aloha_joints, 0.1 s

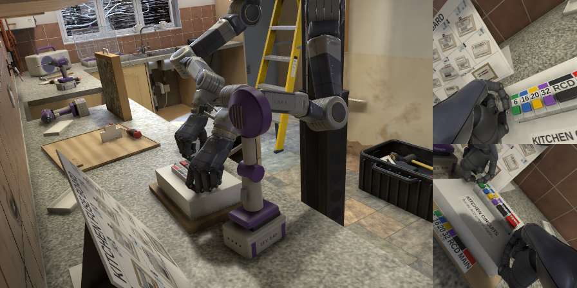R joints -1 61 -89 74 28 -63 65, 501 125 971, 1 1 -100, 93 36 1, 0, tips 18 41 104, 19 53 104, 7 43 70, -10 41 62, -22 40 56. L joints 43 29 -40 85 9 -71 16, 562 321 977, 0 0 -100, -96 -28 0, 0, tips 12 -41 105, 25 -55 108, 6 -44 74, -10 -42 66, -22 -40 59. Torso joints 729. Base. Camera 868 1016 1402, -41 -83 -37, -87 48 -10
[0.745, 0.499, -0.698, 1.488, 0.159, -1.246, 0.272, 0.00, 0.012, -0.041, 0.105, 0.025, -0.055, 0.108, 0.006, -0.044, 0.074, -0.010, -0.042, 0.066, -0.022, -0.040, 0.059, -0.012, 1.068, -1.558, 1.288, 0.492, -1.103, 1.136, 0.00, 0.018, 0.041, 0.104, 0.019, 0.053, 0.104, 0.007, 0.043, 0.070, -0.010, 0.041, 0.062, -0.022, 0.040, 0.056, 0.729, 0.000, 0.000, 0.000]

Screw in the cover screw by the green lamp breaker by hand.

[0.744, 0.502, -0.697, 1.481, 0.161, -1.243, 0.272, 0.00, 0.007, -0.040, 0.105, 0.028, -0.056, 0.107, 0.006, -0.044, 0.074, -0.010, -0.042, 0.066, -0.022, -0.040, 0.059, -0.017, 1.060, -1.566, 1.274, 0.493, -1.097, 1.135, 0.01, 0.018, 0.039, 0.106, 0.018, 0.056, 0.107, 0.006, 0.044, 0.070, -0.010, 0.041, 0.062, -0.021, 0.040, 0.056, 0.728, 0.000, 0.000, 0.000]
